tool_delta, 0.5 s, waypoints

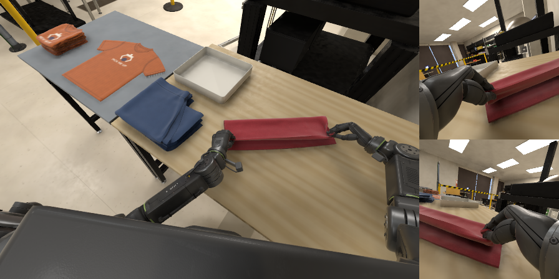R 463 558 374, -66 68 32, -6 -47 88, 0, tips 12 36 104, 19 42 106, 3 40 106, -11 38 102, -23 40 92. L 84 558 347, 47 76 44, 7 47 -88, 0, tips 13 -35 104, 18 -43 106, 4 -40 106, -11 -38 103, -23 -40 92. Base. Head 8 58. Camera 601, 0 85 53, 100 0 0

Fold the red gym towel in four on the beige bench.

R494491502503497503500t506534478i496479489m503488492r500500500l500500500 L497507504497496499501t505466478i497521489m501511493r500500500l500500500 B500500500 E501500
